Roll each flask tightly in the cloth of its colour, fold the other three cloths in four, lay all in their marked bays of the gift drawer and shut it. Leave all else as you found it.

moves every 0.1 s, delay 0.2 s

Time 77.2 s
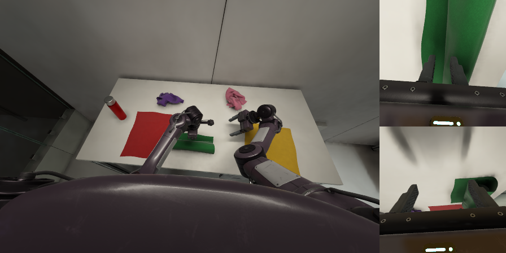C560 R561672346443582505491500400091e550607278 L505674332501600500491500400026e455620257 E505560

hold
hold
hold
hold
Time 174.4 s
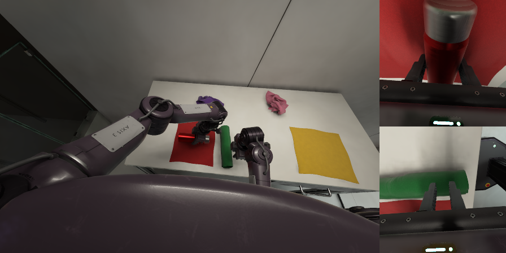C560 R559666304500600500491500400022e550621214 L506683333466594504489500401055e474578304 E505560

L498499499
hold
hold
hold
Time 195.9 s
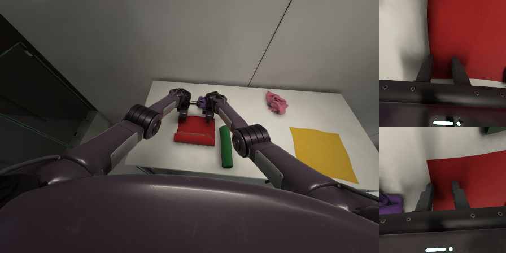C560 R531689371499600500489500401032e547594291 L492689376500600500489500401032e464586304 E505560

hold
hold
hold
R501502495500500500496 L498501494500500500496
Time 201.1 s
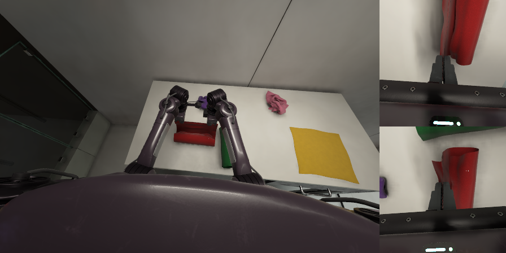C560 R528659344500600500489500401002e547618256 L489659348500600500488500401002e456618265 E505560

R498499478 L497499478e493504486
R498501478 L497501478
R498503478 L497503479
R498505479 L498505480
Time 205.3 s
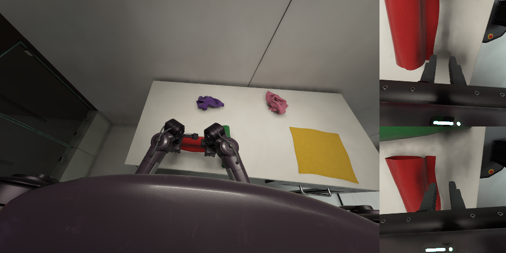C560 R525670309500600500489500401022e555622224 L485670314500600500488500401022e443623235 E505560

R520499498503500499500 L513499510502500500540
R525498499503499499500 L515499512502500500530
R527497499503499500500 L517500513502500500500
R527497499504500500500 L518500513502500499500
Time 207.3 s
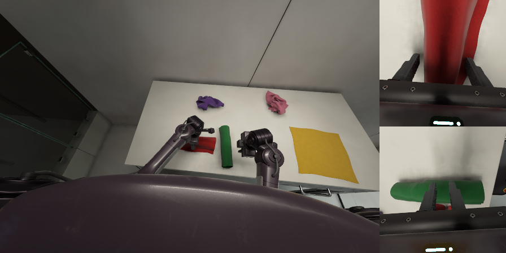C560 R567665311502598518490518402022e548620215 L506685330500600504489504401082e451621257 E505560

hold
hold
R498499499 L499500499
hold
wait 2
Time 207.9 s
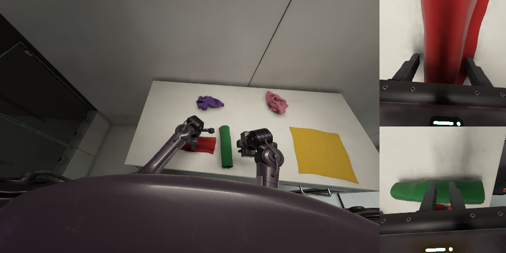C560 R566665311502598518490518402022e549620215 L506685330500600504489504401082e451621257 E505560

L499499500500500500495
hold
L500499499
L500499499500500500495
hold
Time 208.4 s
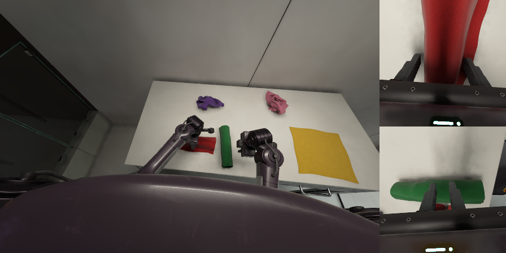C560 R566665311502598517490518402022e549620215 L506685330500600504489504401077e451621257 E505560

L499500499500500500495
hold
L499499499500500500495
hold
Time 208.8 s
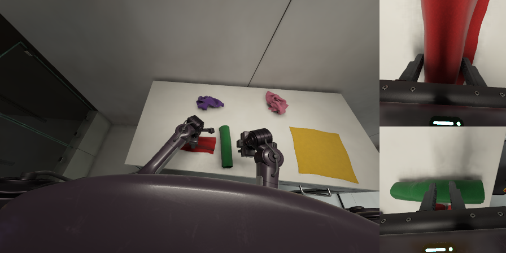C560 R566665311502598517490518402022e549620215 L506685330500600503489503401068e451621257 E505560

L500499499500500499495
hold
L499499499500500500495
hold
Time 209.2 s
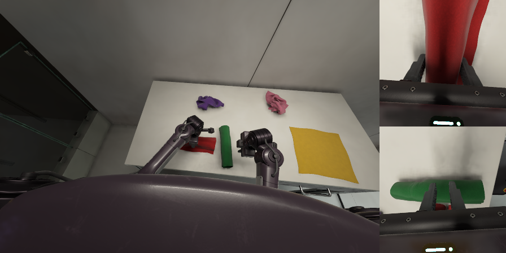C560 R566665311502598517490518402022e549620215 L506685330500600503489503401058e451621257 E505560

L499500499500500500495
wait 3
L499498499501500500500
L499496500
L500492500502500500500
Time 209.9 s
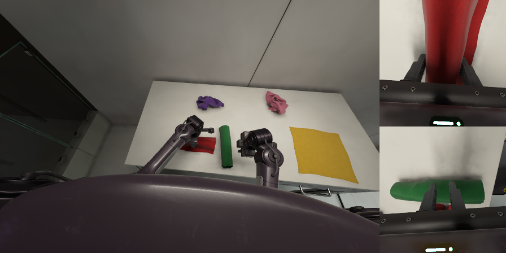C560 R566665311502598517490518402022e549620215 L506685330500600504489504401058e451621256 E505560

L500487500503500500500
L500484500504500499500
L500481502506500499500
L499482507508500499500
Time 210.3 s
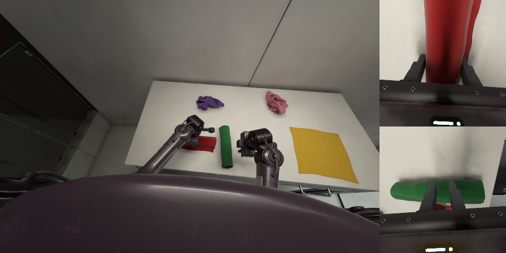C560 R566665311502598517490518402022e548620214 L506680330501600508489508401058e449622255 E505560

L500485512509500499500
L501490516509500499504
L501493519508500499500
L501495520508499499500
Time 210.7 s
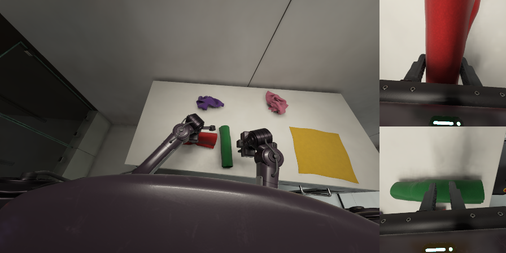C560 R566665311502598517490518402022e549620215 L507674336502598521490521403057e444621258 E505560

L502496518508499499500
L501500511508500499500
L500506501507500499500
L498510494505500499500
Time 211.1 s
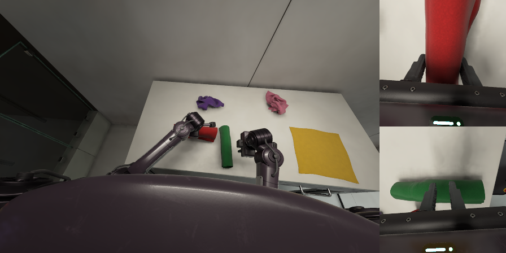C560 R566665311502598517490518402022e548620214 L508673343503595532491532406057e440620263 E505560

L498512489503500500500e491500496
L499513486502500500500
L498512485
L498509484
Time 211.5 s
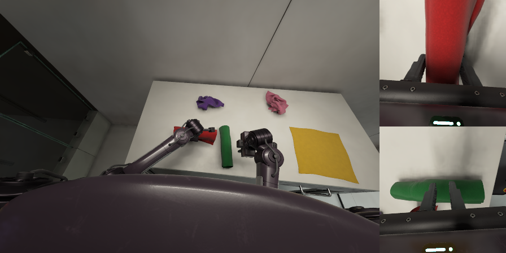C560 R566665311502598517490518402022e549620214 L507679340503593537491538408057e435620262 E505560

L498507482
L498506481
L498504482
L498502484
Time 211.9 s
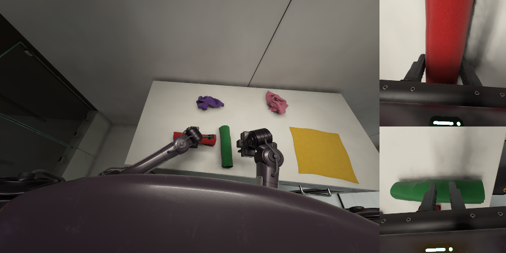C560 R566665311502598517490518402022e549620214 L506683332504593538491538408057e431620260 E505560

L499501487
L499501491
L499500494
L499499497
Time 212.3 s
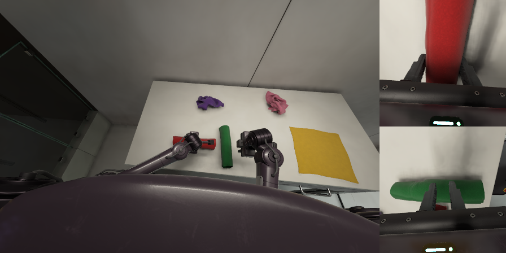C560 R566665311502598517490518402022e549620215 L506684327504593538491538408057e428620259 E505560

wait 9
L500500499
hold
hold
hold
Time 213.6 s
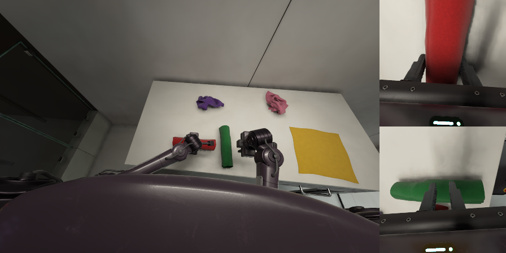C560 R566665311502598517490518402022e549620215 L506684327503593538491538408057e428619258 E505560

L499499499500500500512
hold
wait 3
L500500499
hold
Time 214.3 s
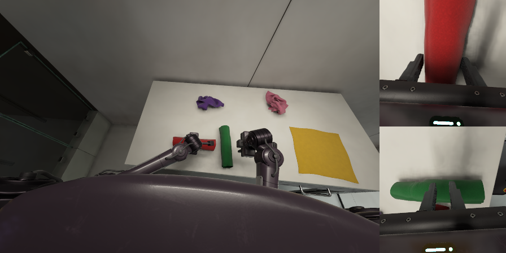C560 R566665311502598517490518402022e549620215 L506684327503593538491538408069e428619258 E505560

hold
hold
L499497498
L499493497
L499488495
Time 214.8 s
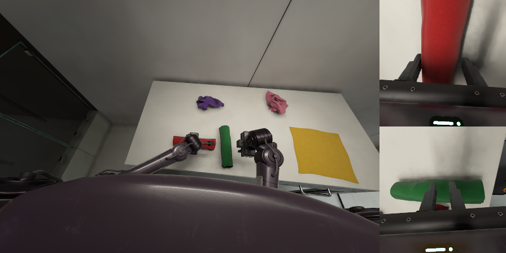C560 R566665311502598517490518402022e549620215 L506684327503593538491538408069e428619258 E505560

L499483493
L498478491
L497475490
L495475492500497499500
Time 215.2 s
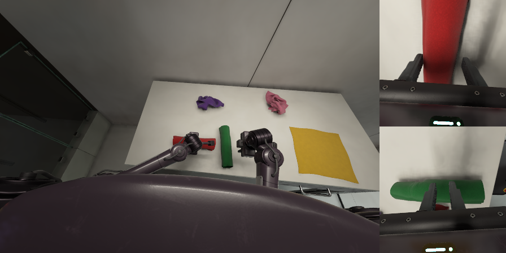C560 R566665311502598517490518402022e549620215 L505678324503593538491538408069e425619258 E505560

L492477494499494498500
L490481497498490497500
L489486499497486496500
L488488500497484495500
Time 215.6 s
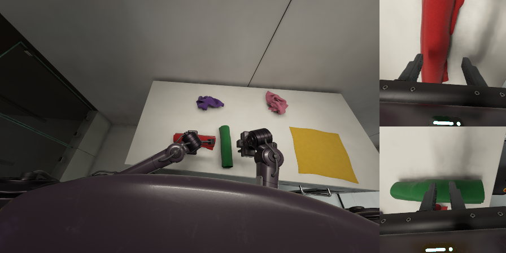C560 R566665311502598517490518402022e549620215 L503667322503593537498537407069e423619256 E505560

L487489501497484495500
L485490502497485495500
L483492503497485495500
L482493504497484496500
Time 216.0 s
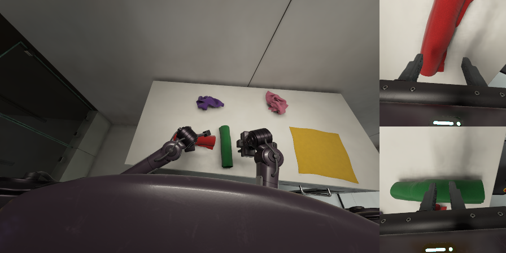C560 R566665311502598517490518402022e549620215 L497662322502594533523531408069e424620251 E505560

L481494505497484496500
L480495507498485495500
L479496508498486495500
L481498508498488496500
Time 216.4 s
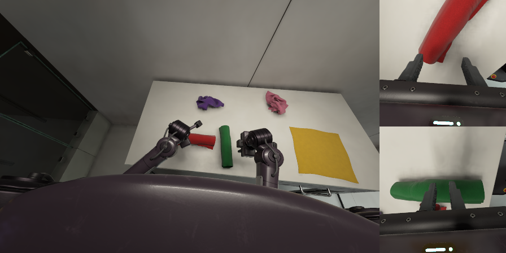C560 R566665311502598517490518402022e549620215 L489659325502596529546525415069e426621245 E505560

L484499506498490498500
L489499504499493499500
L493499503500496499500
hold
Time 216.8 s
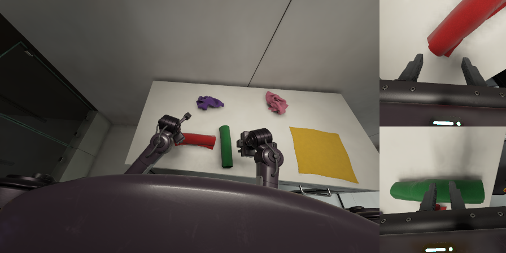C560 R566665311502598518490518402022e549620215 L482659328502597526562519424069e429621242 E505560

hold
L500499500500500500500
hold
hold
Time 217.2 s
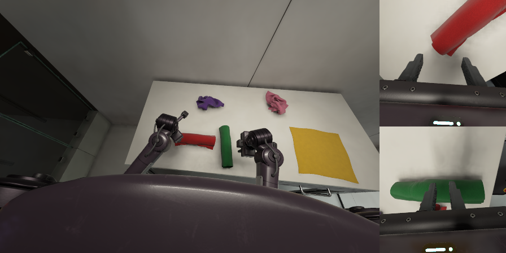C560 R566665311502598517490518402022e549620215 L480659329503597526564518425069e430622241 E505560

hold
B506498500
B515494500
B526489499
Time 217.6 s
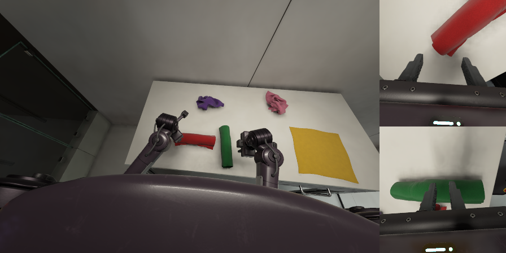C560 R566665311502598518490518402022e549620216 L480659329503597526564518425069e431622242 E505560

B535486499
B542483499
L502501502 B547481499
B549480499
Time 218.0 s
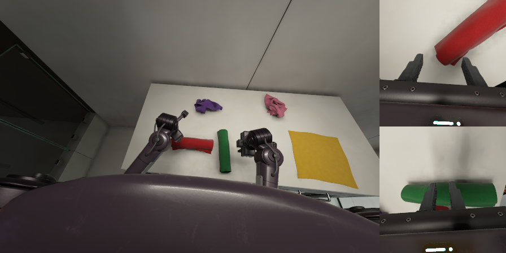C560 R567665312502598518490518402022e551621219 L481659330503597526564518425069e432622245 E505560

B548481499
B546482499
B541484499
B533487500
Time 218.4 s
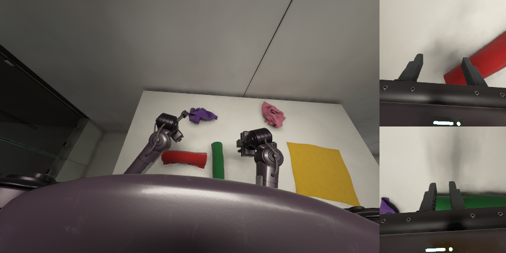C560 R566665311502598517490517402022e550620217 L480659329502597526564518425069e431622243 E505560

B525490500
B515494500
hold
hold
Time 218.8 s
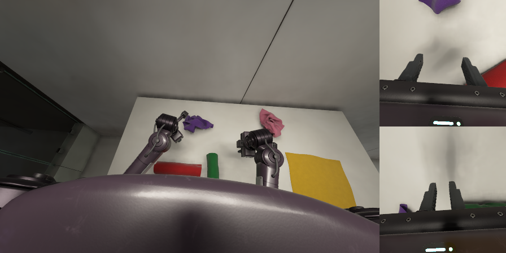C560 R566665310501598517490517402022e548620213 L480659328502597526564518425069e429621240 E505560

hold
hold
hold
hold
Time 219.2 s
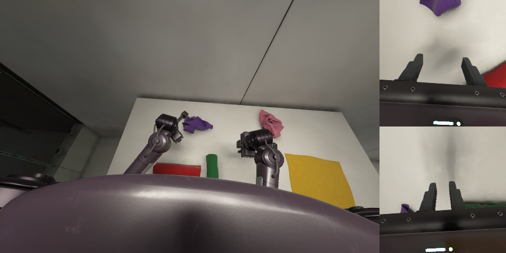C560 R567665311502598518490518402022e549620216 L481658329503597526564518425069e430622242 E505560

hold
hold
hold
hold
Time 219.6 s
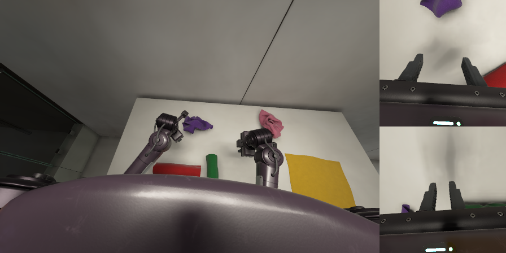C560 R566665311502598517490517402022e549620214 L480659329503597526564518425069e430622241 E505560

R498500502500500500522 L500500502500501500471
R496502506499500500500 L501502505499503500500
R493503511 L503504509498506501500
R489504517498500500500 L504505513497509502500
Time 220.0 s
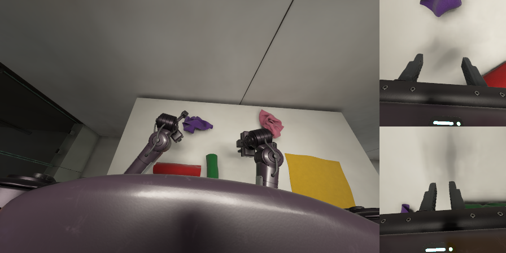C560 R566665312502598517490517402022e550621216 L481659330503597525563518424069e432622242 E505560

R484506522497500500500 L504507518497511502500
R481507527497500500500 L505508521496513502500
R479507529497500501500 L505509523496515502500
R478507529497500501500 L505509524496515502500
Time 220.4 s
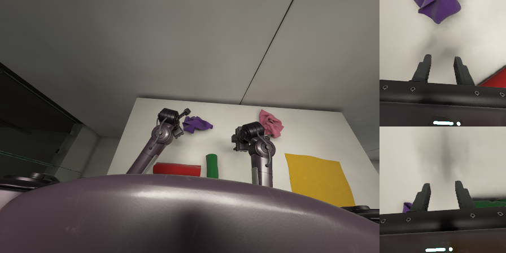C560 R560668321502599513490514401044e555623227 L482662337504598520550516415040e441623248 E505560

R478508529497500500500 L505509523496515502500
R479508529497499500500 L505508523496515502500
R479507529497499501500 L505509523496515503500
R478507530498500501500 L505509524496515503500
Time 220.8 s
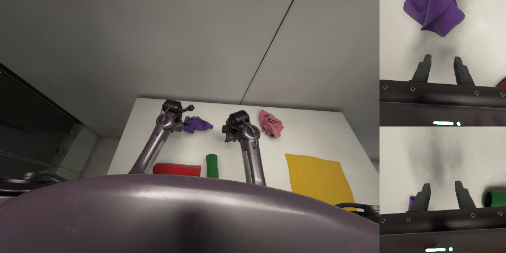C560 R551672334501600508490508401044e556622242 L485667347504599512528510405040e450621258 E505560

R479507529498500500500 L504509524496515502500
R480506527497500500500 L504508522496514502500
R483505523498500501500 L504506518497512502500
R486504518499500501500 L503504514498509501500
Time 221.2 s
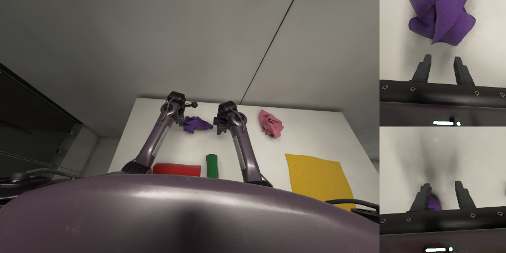C560 R542676348501600503491503400044e554618259 L487671358502600504505504400040e455616272 E505560

R491502511499500500500 L502502508498506501500
R494500506 L501501504499504501500
R497500501500500500500 L500500501
hold
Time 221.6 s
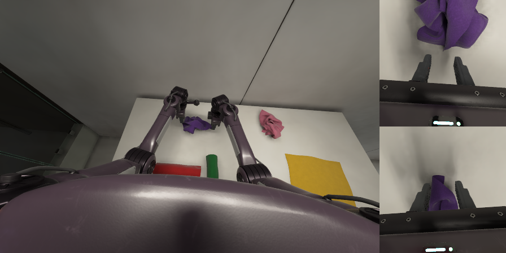C560 R536678355500600500491500400044e553614266 L489673364500600500492500400040e457612279 E505560

hold
R501499499
hold
hold
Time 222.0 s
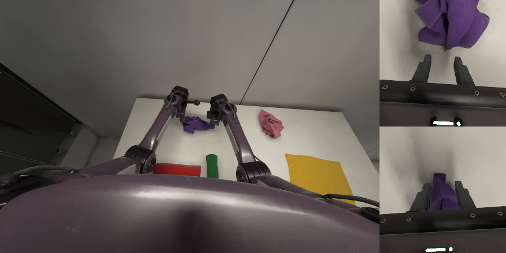C560 R536678355500600500491500400044e553614267 L489673365500600500491500400040e457612279 E505560

hold
R501499499
hold
hold
hold
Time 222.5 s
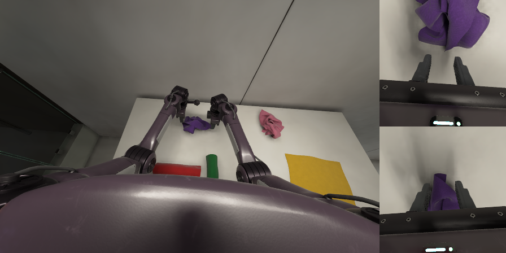C560 R536678356500600500491500400044e553614267 L489673365500600500491500400040e457612279 E505560

R500500499 L500500498500500500486
R500501499 L500501497
R500503499 L500504496
R500505500 L501505495
R499507501 L501508494
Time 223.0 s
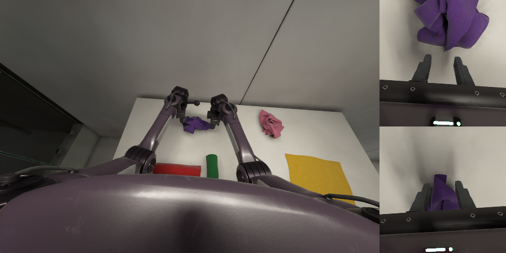C560 R536679356500600500491500400044e553614267 L489675364500600500491500400039e457612279 E505560

R499509501 L501510493
R500510500 L500512494
R500510499 L500512496
R500509499 L500512498
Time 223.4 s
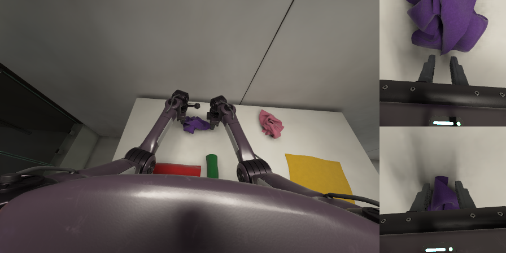C560 R536683357500600500491500400044e553613269 L489679362500600500491500400026e456613277 E505560

R500507499 L500512499
R500506498 L500510499
R499504499 L500507498
R500502499 L500504499
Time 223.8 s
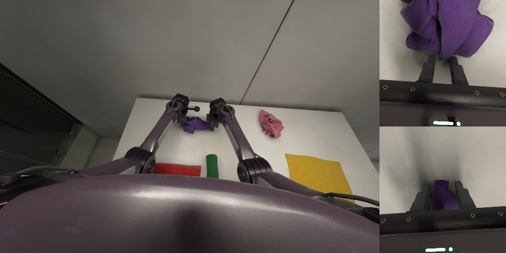C560 R536687356500600500491500400044e554613269 L489685362500600500491500400026e456612278 E505560

R500501499 L500503499
hold
hold
hold
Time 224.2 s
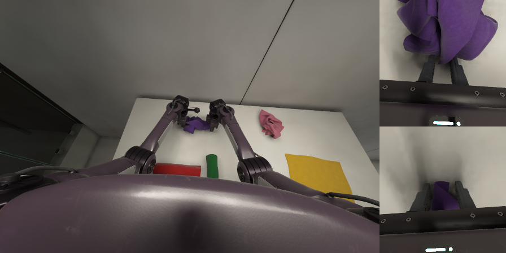C560 R536688357500600500491500400044e554612270 L489687362500600500491500400026e457612279 E505560

hold
hold
R499499498 L499499498
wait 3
L501499499500500499492
hold
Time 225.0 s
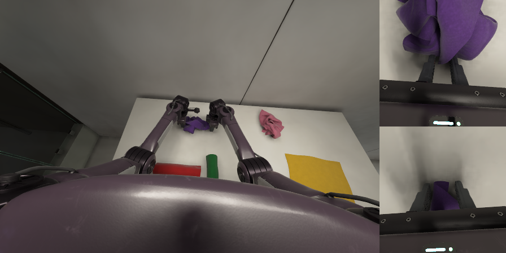C560 R536688356500600500491500400044e554612270 L489687361500600500491500400026e457612278 E505560

L501499501
hold
L500499501500500500492
L500499501
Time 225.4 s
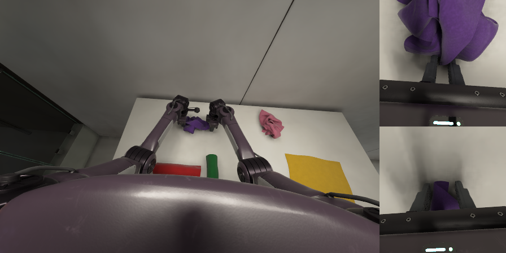C560 R536688356500600500491500400044e554612270 L490687362501600500491500400018e457612279 E505560

L500499501500500500496
hold
L500499498500500500497
hold
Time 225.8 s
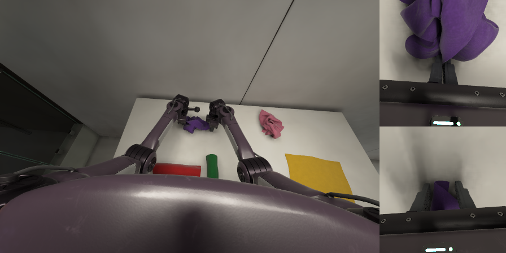C560 R536688356500600500491500400044e554612270 L490687363501600500491500400003e457611280 E505560

hold
L499499499
hold
R500500498
R500501498
R500501499
R500501499
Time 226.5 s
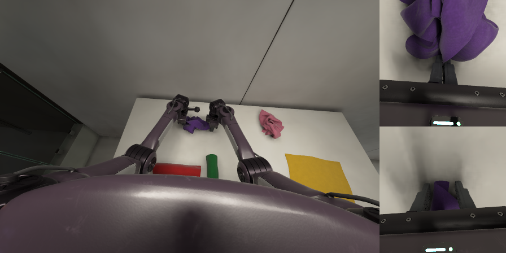C560 R536688356500600500491500400044e554613270 L490687363501600500491500400002e457611280 E505560

R500502499
R500502498
R500503498
hold
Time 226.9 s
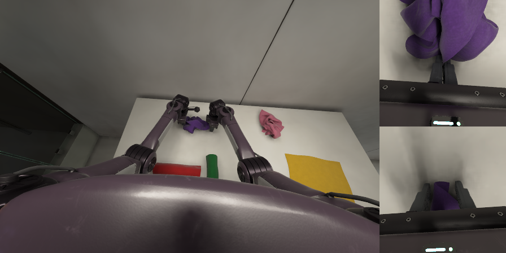C560 R536689357500600500491500400044e554612270 L490687363501600500491500400002e457611280 E505560

R500502498
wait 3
R500502498500500500492
hold
hold
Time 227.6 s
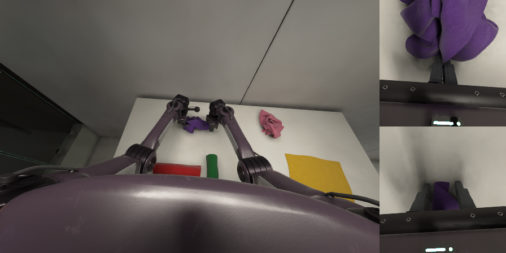C560 R536689357500600500491500400044e554612271 L490687363501600500491500400002e457611281 E505560

R500502498500500500492
hold
R500502498500500500492
R500501498
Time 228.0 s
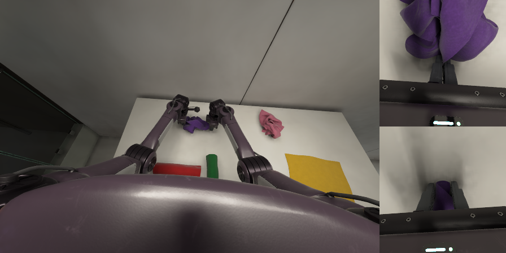C560 R536689357500600500491500400029e554612271 L490687363501600500491500400002e457611281 E505560

R501501498500500500492
R501502498
R501502498500500500495
hold
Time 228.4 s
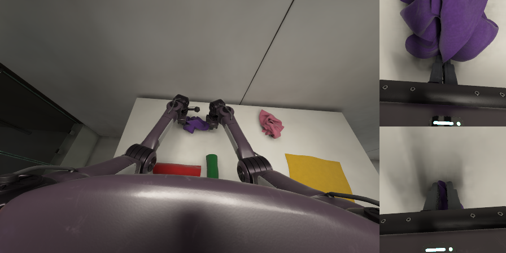C560 R536689357500600500491500400013e554612270 L490687363501600500491500400002e457611281 E505560

R501502498500500500497
hold
hold
hold
